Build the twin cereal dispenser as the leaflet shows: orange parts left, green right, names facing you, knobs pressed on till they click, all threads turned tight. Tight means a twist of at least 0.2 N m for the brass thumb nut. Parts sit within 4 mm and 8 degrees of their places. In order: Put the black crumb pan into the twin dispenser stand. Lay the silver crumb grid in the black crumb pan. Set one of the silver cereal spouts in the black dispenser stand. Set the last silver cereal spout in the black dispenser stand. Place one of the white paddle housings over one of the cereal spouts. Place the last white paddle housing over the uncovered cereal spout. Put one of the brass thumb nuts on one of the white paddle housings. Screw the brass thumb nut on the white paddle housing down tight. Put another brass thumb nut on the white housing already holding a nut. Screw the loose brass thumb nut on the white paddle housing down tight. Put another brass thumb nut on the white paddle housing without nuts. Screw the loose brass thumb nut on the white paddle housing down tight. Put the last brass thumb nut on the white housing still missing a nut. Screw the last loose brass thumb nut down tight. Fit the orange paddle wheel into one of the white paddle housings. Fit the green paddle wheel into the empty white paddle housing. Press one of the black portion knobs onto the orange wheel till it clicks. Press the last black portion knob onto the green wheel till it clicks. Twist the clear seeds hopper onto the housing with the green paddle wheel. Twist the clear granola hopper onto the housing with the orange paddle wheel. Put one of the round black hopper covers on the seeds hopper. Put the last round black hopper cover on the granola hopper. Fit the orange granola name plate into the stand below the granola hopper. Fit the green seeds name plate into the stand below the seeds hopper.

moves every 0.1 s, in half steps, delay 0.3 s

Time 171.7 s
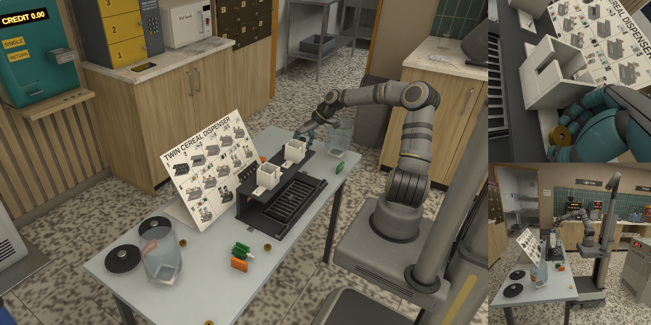C535 R557680539500600500400500493019t513524604i520556605m505555604e629606487

R498498500500532500500
R496498500500576498500m500484492
R496500498500612498500
R498502498500628498500
R498500502500600500500t509532484i496488495m497484492
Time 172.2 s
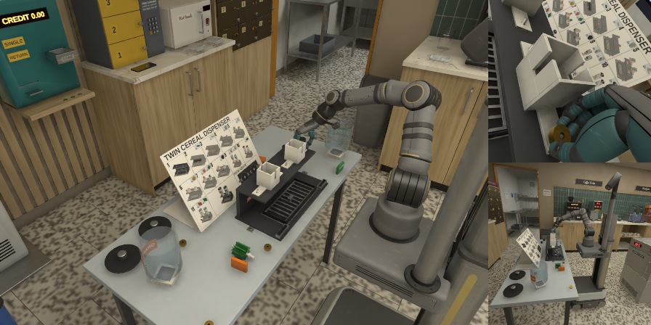C535 R557680539500600500401500512016t512526604i521553604m507554604e627603483

R498498502500556502500t513528487i497489496m496486494
Rt516525489i497491496
Ri498491497m498487495
Rt517524489m500489495
Rt514522492m500492496
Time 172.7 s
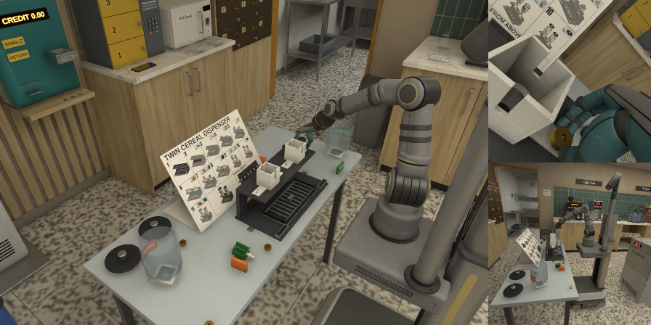C535 R556680539500600499427500568012t504528602i521552604m505553604e616593468

Rt506510497i498495498m499496498
Rt499500500i499500500m499500500
Rt499499500i500501500m500501500
R498498498t500499500i500502500m500502500
Rt501499500i500502500m500503500
Rt501497500i500504500m500504500
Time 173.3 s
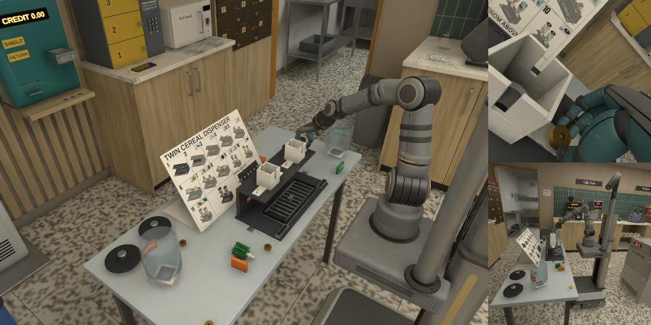C535 R557680540500600500427500568015t504526603i521554604m504552604e616593468

Rt506489501i500509501m501510501
Rt509488501i499507501m501509501
Rt507492501m501505500
Rt504498501m500501500
hold
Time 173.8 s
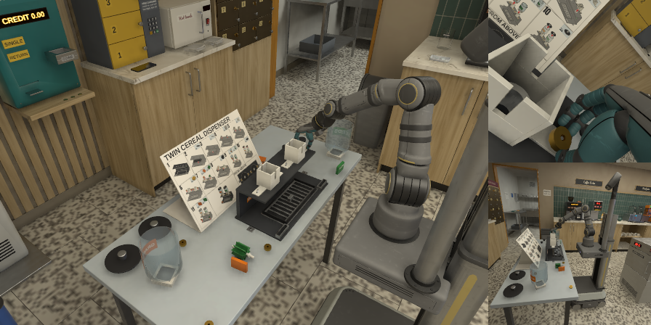C535 R556680539500600500427500568029t507519603i521561605m505560605e615593468

hold
R500484502t500501500
R500462500m500501500
R500442500
R498436500
R500436502
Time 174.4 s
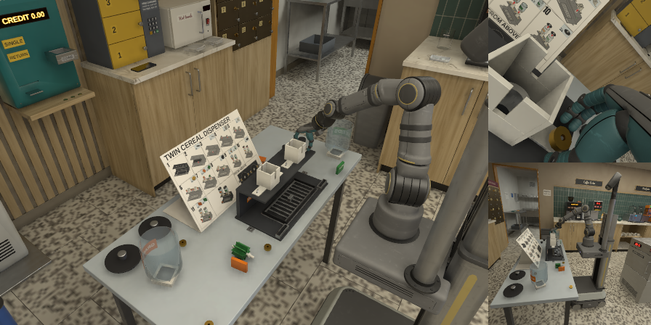C535 R556678539500600500427500568036t512515605i520563605m505563605e615593466

R500436502
R500452500
hold
hold
hold
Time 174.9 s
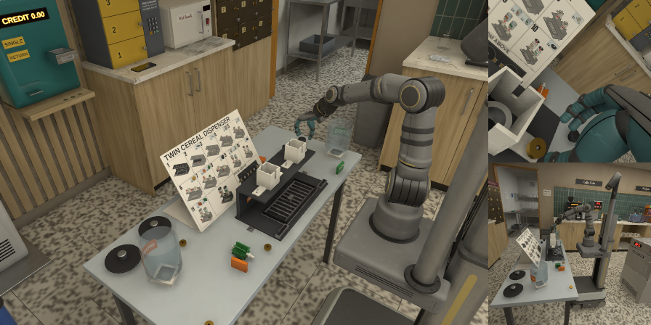C535 R556664539500600500427500568036t512515604i520563605m505564605e614591459

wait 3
R500500502
hold
hold
R500500502
hold
hold
R498476502t500498500i500503500m501502500
R498456500
R500458500i500502500m500501500
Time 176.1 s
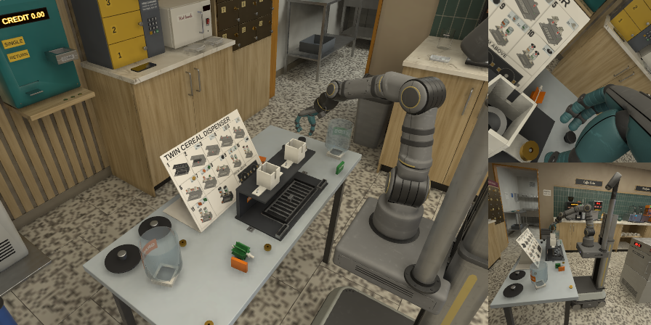C535 R557662540500600500427500568036t512515604i520563605m505564605e614591459

R500478500
hold
hold
hold
B499503500
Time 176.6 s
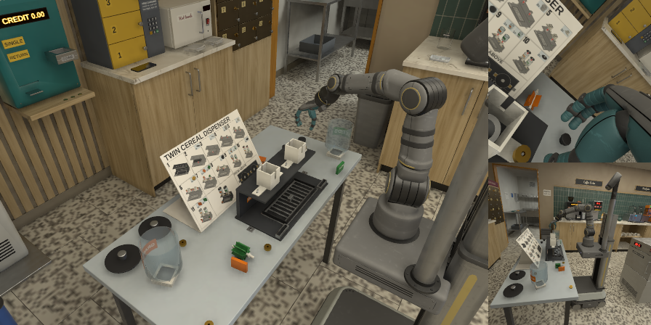C535 R556656539500600500427500568040t512513604i520565605m505566605e613590457

B497512500
B493526500
B489540500
B486551500
B485558500
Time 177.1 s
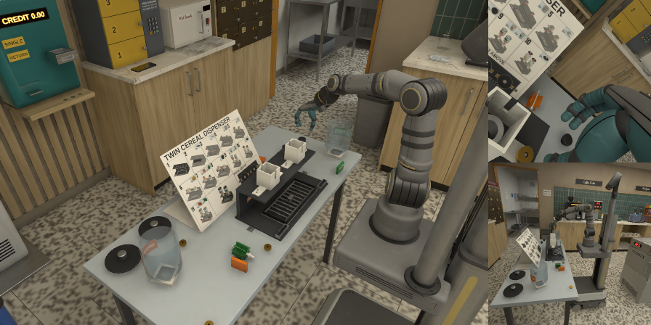C535 R555656536500600499427500568040t512513604i520565605m505566605e611590452

B484561499
B484561499
B484557500
B486549500
B490538500
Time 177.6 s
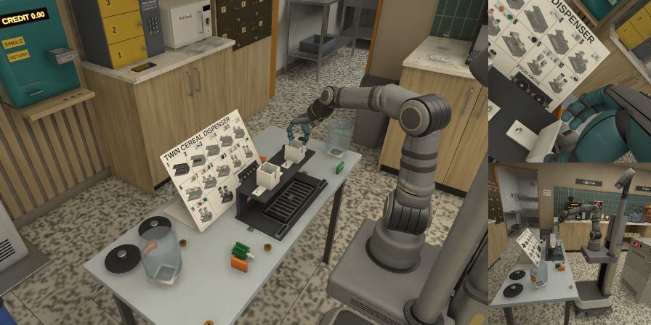C535 R544656507500600500427500569040t512513604i520565605m505566605e600590424

B494525500
B497512500
hold
hold
hold
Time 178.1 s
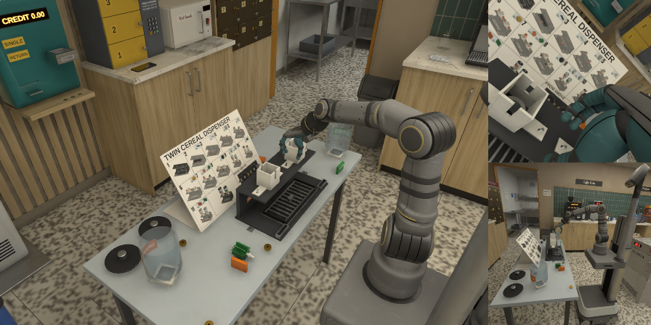C535 R537656490500600500427500569040t512513604i520565605m505566605e594590408

hold
hold
hold
R483492461500482500500
R465488421500464500500
R452490390500450500500
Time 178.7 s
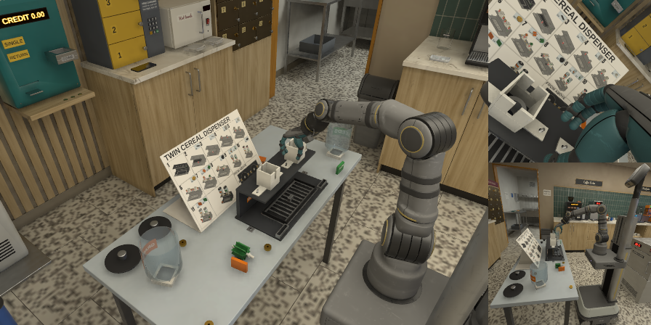C535 R537656490500600500427500569040t512513604i520565605m505566605e594590408

R450504388500444500500
R453532398500442500500
R458560409498440500500
R465586425498442500500
R472600436498444500500
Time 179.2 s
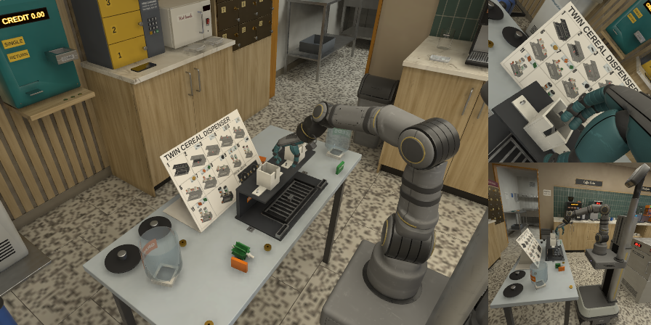C535 R529655472500600500410500543040t512513604i520565605m505566605e590589396

R475608446498448502500
R477612448498450502500
R478612450500450500500
R478610450500450500500e506538616
R478610450500450500500
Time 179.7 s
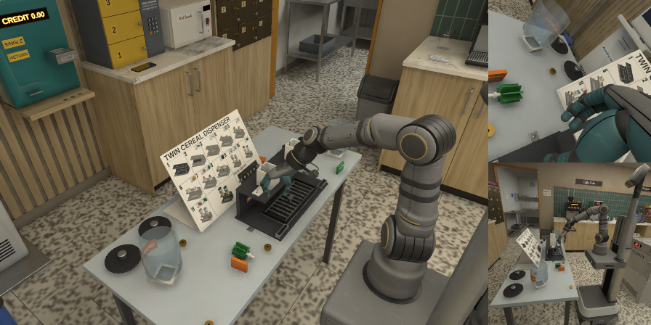C535 R522676456500600500400500501040t512513604i520565605m505566605e592590409

R478602452500452502500
R485570465500466500500
R493534485
hold
hold
